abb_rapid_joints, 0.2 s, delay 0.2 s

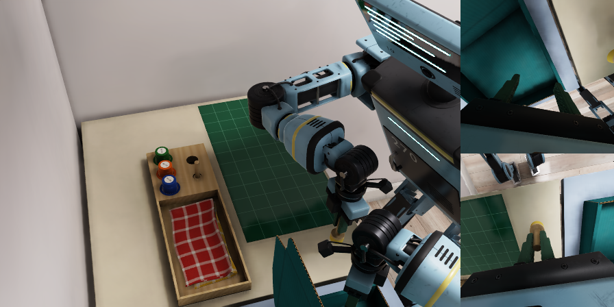R joints 114 10 -84 113 88 -97 111, 360 25 114, 0 -1 -100, 14 99 -1, 13. L joints 119 47 -85 117 92 -94 -164, 451 197 131, 1 -1 -100, -81 -59 0, 69. Torso joints 382. Base. Camera 946 557 1066, -34 -64 -69, -89 46 1
T_ROB_R: MoveAbsJ [113.8,9.6,-83.7,113.3,87.6,-97.3,111.4], vmax, fine, tool0;
T_ROB_R: g_MoveTo 12.8;
T_ROB_L: MoveAbsJ [118.5,47.0,-84.9,117.2,91.6,-93.9,-164.0], vmax, fine, tool0;
T_ROB_L: g_MoveTo 69.5;
Set_torso [381.7];
Set_base [0.0,0.0,0.0];

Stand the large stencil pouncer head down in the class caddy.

T_ROB_R: MoveAbsJ [113.6,25.4,-81.5,117.8,88.8,-98.1,100.0], vmax, fine, tool0;
T_ROB_R: g_MoveTo 0.3;
T_ROB_L: MoveAbsJ [118.5,47.0,-85.0,117.2,91.6,-93.9,-164.0], vmax, fine, tool0;
Set_base [0.2,-0.3,0.0];
